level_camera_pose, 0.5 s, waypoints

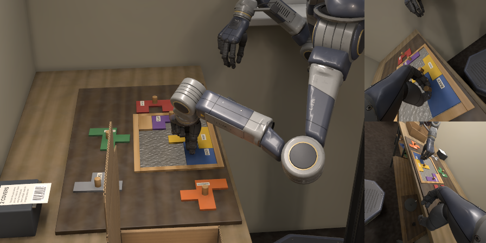R 167 716 1704, 0 100 0, -61 0 -80, 28, tips 15 26 124, 24 68 126, 6 68 126, -10 40 66, -21 39 60. L 22 794 1305, 1 100 0, 7 0 -100, 8, tips 15 -33 124, 23 -58 125, 6 -55 125, -10 -41 59, -22 -41 51. Base. Camera 1650, 0 48 88, 100 0 0
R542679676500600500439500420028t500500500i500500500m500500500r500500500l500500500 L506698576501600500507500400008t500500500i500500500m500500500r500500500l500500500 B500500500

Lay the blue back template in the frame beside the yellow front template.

L506699576501600500507500400022t500510500i500491500m500491500r500500501
